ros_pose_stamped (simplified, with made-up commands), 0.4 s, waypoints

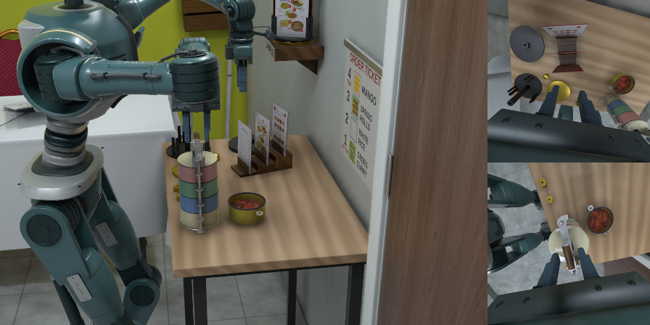R 301 -48 232, 0 0 -100, 99 14 0, 35. L 399 257 267, 0 0 -100, 15 -99 0, 37. Base. Camera 463 -1502 812, -3 91 -41, 100 3 -1
right_pose: {position: {x: 0.3014, y: -0.0477, z: 0.2325}, orientation: {x: -0.654, y: -0.757, z: 0.001, w: 0.002}}
right_gripper: {position: 0.0353}
left_pose: {position: {x: 0.3986, y: 0.2566, z: 0.2668}, orientation: {x: 0.997, y: 0.077, z: 0.001, w: 0.002}}
left_gripper: {position: 0.0368}
base: {forward: 0.0000, left: 0.0000, turn_left: 0.000}

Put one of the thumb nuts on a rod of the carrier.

right_pose: {position: {x: 0.3069, y: -0.0626, z: 0.2725}, orientation: {x: -0.635, y: -0.769, z: -0.023, w: 0.076}}
right_gripper: {position: 0.0887}
left_pose: {position: {x: 0.3595, y: 0.2254, z: 0.2268}, orientation: {x: 0.984, y: 0.178, z: 0.001, w: 0.002}}
base: {forward: 0.0005, left: -0.0002, turn_left: -0.001}
